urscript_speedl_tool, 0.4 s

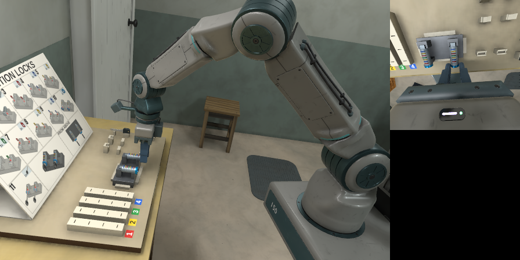R -81 495 728, 0 100 0, 2 0 100, 21. Base. Camera 1390, 7 47 88, 99 -14 0

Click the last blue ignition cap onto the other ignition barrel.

speedl(in_tool([0.023, 0.000, 0.001, 0.00, 0.00, 0.02]), a=5)
rq_move(255)
set_base([0.000, 0.000, 0.000])
